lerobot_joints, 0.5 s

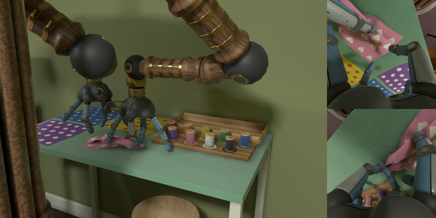R joints 39 54 -109 110 49 -87 69, 499 -41 808, 0 0 -100, 99 16 0, 0, tips 0 0 176, 116 0 177, 0 19 177, -116 0 177. L joints -80 56 111 117 -51 -89 -35, 505 152 842, 0 0 -100, -99 -16 0, 62, tips 0 41 178, 146 0 158, 0 -41 178, -146 0 158. Torso joints 438. Base. Camera -404 -599 1232, 86 43 -27, 45 -89 0
{"right_j1.pos": 39.3, "right_j2.pos": 53.9, "right_j3.pos": -109.4, "right_j4.pos": 109.9, "right_j5.pos": 49.4, "right_j6.pos": -87.0, "right_j7.pos": 69.0, "right_grip.pos": 0, "right_thumb_x.pos": 0.0, "right_thumb_y.pos": -0.2, "right_thumb_z.pos": 176.3, "right_index_x.pos": 115.8, "right_index_y.pos": 0.1, "right_index_z.pos": 177.1, "right_middle_x.pos": -0.2, "right_middle_y.pos": 18.7, "right_middle_z.pos": 176.9, "right_ring_x.pos": -115.8, "right_ring_y.pos": 0.0, "right_ring_z.pos": 177.1, "left_j1.pos": -79.9, "left_j2.pos": 56.5, "left_j3.pos": 110.9, "left_j4.pos": 117.4, "left_j5.pos": -51.1, "left_j6.pos": -89.2, "left_j7.pos": -35.0, "left_grip.pos": 32, "left_thumb_x.pos": 0.0, "left_thumb_y.pos": 40.6, "left_thumb_z.pos": 178.4, "left_index_x.pos": 145.7, "left_index_y.pos": 0.0, "left_index_z.pos": 157.7, "left_middle_x.pos": -0.2, "left_middle_y.pos": -40.6, "left_middle_z.pos": 178.2, "left_ring_x.pos": -145.8, "left_ring_y.pos": 0.0, "left_ring_z.pos": 157.7, "t1.pos": 437.7, "forward.pos": 0.0, "left.pos": 0.0, "turn_left.pos": 0.0}

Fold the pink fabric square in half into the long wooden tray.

{"right_j1.pos": 39.9, "right_j2.pos": 54.2, "right_j3.pos": -110.0, "right_j4.pos": 112.0, "right_j5.pos": 49.4, "right_j6.pos": -88.0, "right_j7.pos": 69.3, "right_grip.pos": 0, "right_thumb_x.pos": 0.0, "right_thumb_y.pos": 10.1, "right_thumb_z.pos": 169.4, "right_index_x.pos": 115.7, "right_index_y.pos": 0.1, "right_index_z.pos": 177.2, "right_middle_x.pos": 0.0, "right_middle_y.pos": 0.5, "right_middle_z.pos": 167.0, "right_ring_x.pos": -115.7, "right_ring_y.pos": 0.0, "right_ring_z.pos": 177.2, "left_j1.pos": -82.4, "left_j2.pos": 56.5, "left_j3.pos": 115.2, "left_j4.pos": 116.9, "left_j5.pos": -48.9, "left_j6.pos": -86.3, "left_j7.pos": -33.2, "left_grip.pos": 26, "left_thumb_x.pos": 0.0, "left_thumb_y.pos": 37.3, "left_thumb_z.pos": 177.6, "left_index_x.pos": 144.5, "left_index_y.pos": 0.0, "left_index_z.pos": 158.6, "left_middle_x.pos": -0.2, "left_middle_y.pos": -36.3, "left_middle_z.pos": 177.0, "left_ring_x.pos": -144.6, "left_ring_y.pos": 0.0, "left_ring_z.pos": 158.6, "t1.pos": 437.8, "forward.pos": 0.1, "left.pos": 0.0, "turn_left.pos": 0.0}
